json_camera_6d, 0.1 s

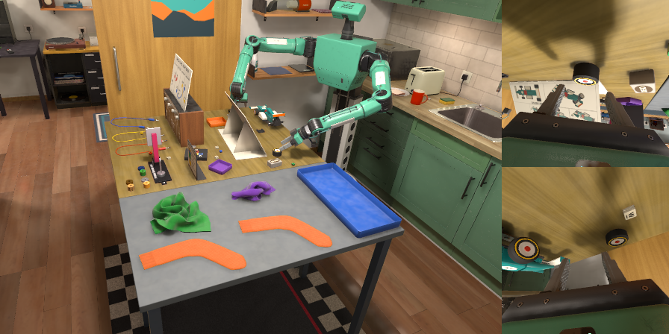R -68 -417 2403, 9 34 94, -99 -5 12, 56. L 174 -118 1954, -79 45 42, -19 48 -86, 71. Base. Camera 954, 6 -86 -51
{"right": {"position": [-0.068, -0.417, 2.403], "rotation": [-0.091, 0.939, -0.331, -0.992, -0.055, 0.118], "gripper": 0.056}, "left": {"position": [0.174, -0.118, 1.954], "rotation": [0.586, 0.754, 0.296, -0.187, 0.481, -0.857], "gripper": 0.071}, "base": [0.000, 0.000, 0.000]}

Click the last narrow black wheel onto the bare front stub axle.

{"right": {"position": [-0.078, -0.421, 2.408], "rotation": [0.015, 0.955, -0.296, -0.999, 0.004, -0.038], "gripper": 0.056}, "left": {"position": [0.174, -0.118, 1.954], "rotation": [0.586, 0.754, 0.296, -0.187, 0.481, -0.857], "gripper": 0.071}, "base": [0.000, 0.000, 0.000]}
